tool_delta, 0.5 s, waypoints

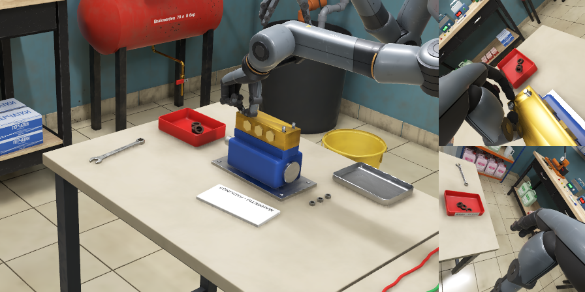R 208 524 1914, 0 100 0, -100 0 3, 96, tips 17 -13 122, 29 106 123, 6 107 125, -18 107 121. L 87 648 1554, 2 100 0, 60 -1 -80, 9, tips 17 -29 107, 25 -64 109, 6 -44 74, -13 -40 67. Base. Camera 787, 2 43 90, 100 -5 0

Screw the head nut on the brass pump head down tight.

R498501501 L499502499502501386492t500495500i500508500m500500500r500500500 B500500500
